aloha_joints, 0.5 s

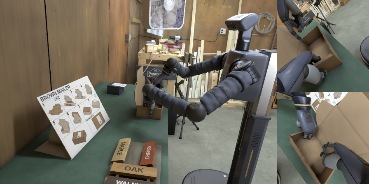R joints 59 27 -58 111 48 -95 45, 500 -53 130, -17 -7 -98, 91 36 -18, 0, tips 32 78 94, 29 110 121, 5 40 64, -10 38 59, -22 38 55. L joints 52 34 -56 84 86 -72 -52, 536 103 31, 0 0 -100, -3 100 0, 4, tips 15 -39 122, 21 -58 125, 4 -59 124, -12 -60 121, -27 -61 109. Torso joints 693. Base. Camera 417 1315 579, 16 -94 -31, -98 -19 6
[0.900, 0.585, -0.980, 1.473, 1.505, -1.248, -0.902, 0.04, 0.015, -0.039, 0.122, 0.021, -0.058, 0.125, 0.004, -0.059, 0.124, -0.012, -0.060, 0.121, -0.027, -0.061, 0.109, 1.024, 0.466, -1.021, 1.930, 0.830, -1.661, 0.779, 0.00, 0.032, 0.078, 0.094, 0.029, 0.110, 0.121, 0.005, 0.040, 0.064, -0.010, 0.038, 0.059, -0.022, 0.038, 0.055, 0.693, 0.000, 0.000, 0.000]

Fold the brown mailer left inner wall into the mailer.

[0.899, 0.582, -0.982, 1.468, 1.503, -1.245, -0.903, 0.00, 0.021, -0.065, 0.108, 0.020, -0.044, 0.119, 0.005, -0.055, 0.122, -0.012, -0.057, 0.120, -0.027, -0.062, 0.109, 1.110, 0.287, -1.201, 2.103, 0.718, -1.873, 1.268, 0.00, 0.033, 0.078, 0.095, 0.029, 0.109, 0.121, 0.005, 0.040, 0.064, -0.010, 0.038, 0.059, -0.022, 0.038, 0.055, 0.692, 0.000, 0.000, 0.000]
